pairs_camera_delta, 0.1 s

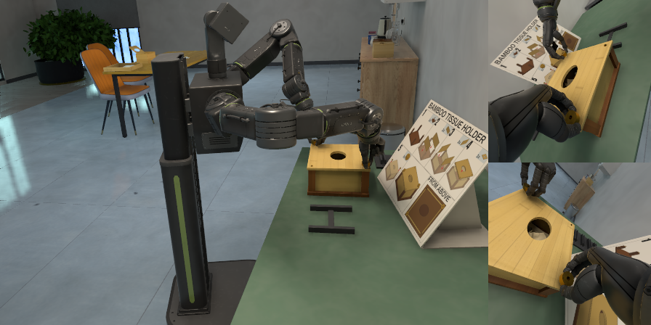R 367 3 1238, 5 94 35, 49 -33 81, 16, tips 11 27 103, 20 57 105, 5 54 105, -8 34 51, -18 34 47. L 247 -74 1451, 5 92 39, -71 -24 66, 18, tips 13 -25 104, 20 -56 105, 5 -55 105, -8 -34 52, -18 -34 47. Base. Camera 592, -6 -93 -37

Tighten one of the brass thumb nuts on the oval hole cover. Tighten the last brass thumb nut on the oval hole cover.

R: position x=+0 y=-2 z=+2 rotation rx=+2.7 ry=+22.0 rz=+7.4 grip=-15 thumb thumb_x=+4 thumb_y=+14 thumb_z=-5 index index_x=-2 index_y=-10 index_z=-3 middle middle_x=+0 middle_y=-7 middle_z=-3 ring ring_x=+0 ring_y=+0 ring_z=-1 little little_x=+0 little_y=+0 little_z=-1 | L: position x=+1 y=-1 z=+0 rotation rx=+0.6 ry=+21.4 rz=+8.4 grip=-15 thumb thumb_x=+0 thumb_y=-11 thumb_z=-4 index index_x=-1 index_y=+9 index_z=-3 middle middle_x=+0 middle_y=+7 middle_z=-3 ring ring_x=+0 ring_y=+0 ring_z=-1 little little_x=+0 little_y=+0 little_z=-2 | base forward=+0 left=+0 turn_left=+0.0
